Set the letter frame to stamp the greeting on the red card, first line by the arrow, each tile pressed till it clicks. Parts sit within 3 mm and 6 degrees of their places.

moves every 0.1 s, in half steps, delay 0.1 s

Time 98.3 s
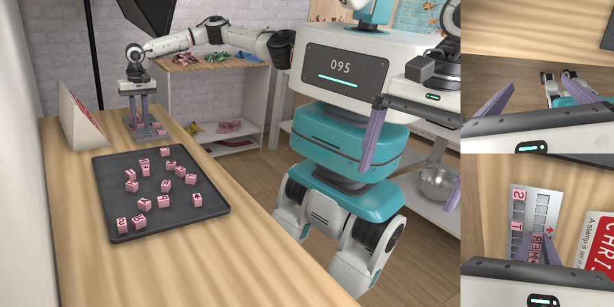C529 R423631534500600500412500452027e493543553 L580575364500600500431500572128e640533330

R501494499
hold
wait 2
R501494499500502500511
hold
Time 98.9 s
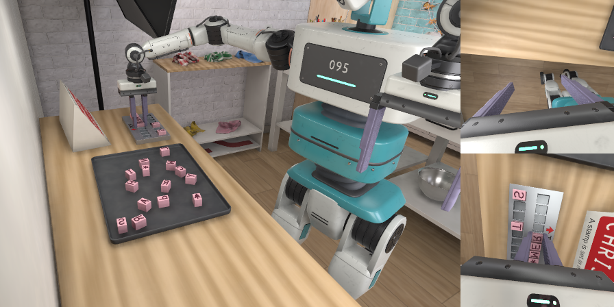C529 R423631534500600500412500452027e493543553 L579575365500600500431500572128e640533329

hold
hold
hold
hold
R499498501
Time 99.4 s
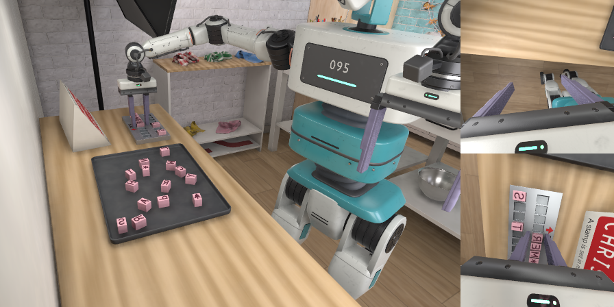C529 R423630534500600500412500452038e493543553 L579575365500600500431500572128e640533329

R499482501
R501466499
R507460487500506500500
R513466473500516500504
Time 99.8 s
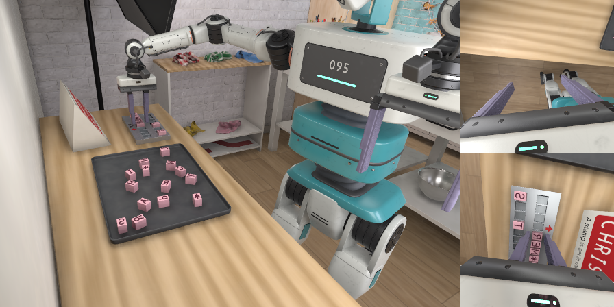C529 R423626534500600500412500452038e494542554 L579575365500600500431500572128e640533329

R521474451500534500500
R533482425500550500500
R546490398499564499500
R554496381499576499500
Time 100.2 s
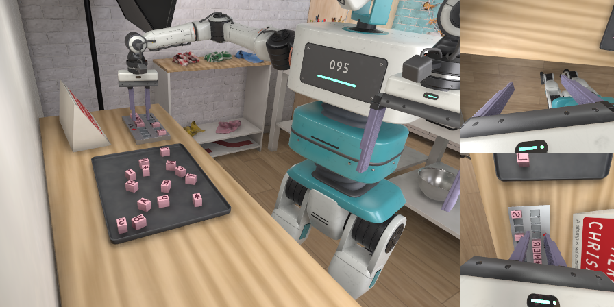C529 R428620523499600500403499475039e495541555 L579575365500600500431500572128e640533329

R557500373499582499500
R557502373499584499500
R558502374499586499500
R557500373499586499500e452532452
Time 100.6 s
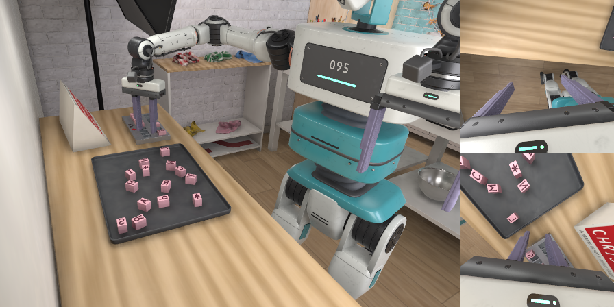C529 R439619496500600500406500533042e491544551 L579575365500600500431500572128e640533329

R557500373499584499500e449530438
R557500373500584500500e449532429
R558502374500584500500e449536415
R554504376499582499500e454536405
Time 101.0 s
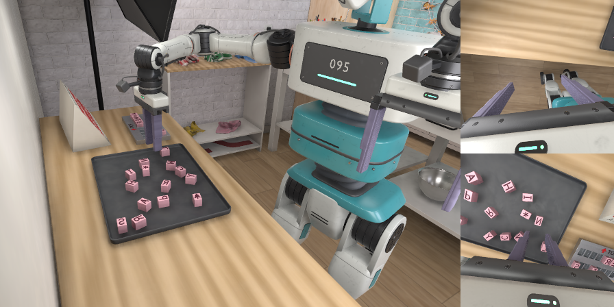C529 R450619472500600500437500578042e480551538 L579575365500600500431500572128e640533329

R549508390499574499500e464532409
R543512407500562500500e473526419
R531516432500546500500
R520520455497530500500
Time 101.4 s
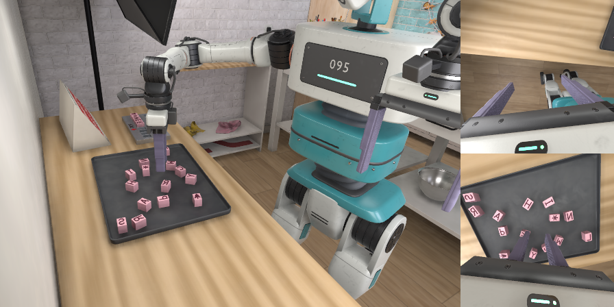C529 R462621444500600501495499600042e471558518 L579575365500600500431500572128e640533329

R511520477497516500500
R506516489500508500500
hold
R500504500
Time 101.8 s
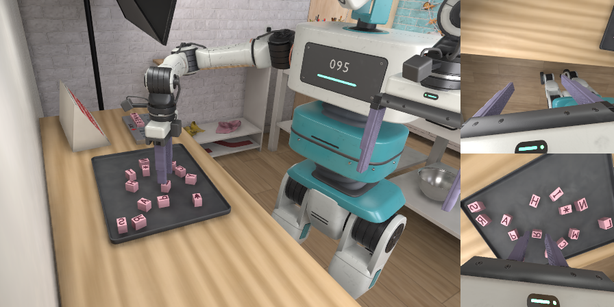C529 R465624438500600500510500599042e470561512 L579575365500600500431500572128e640533329

hold
hold
hold
R500512500
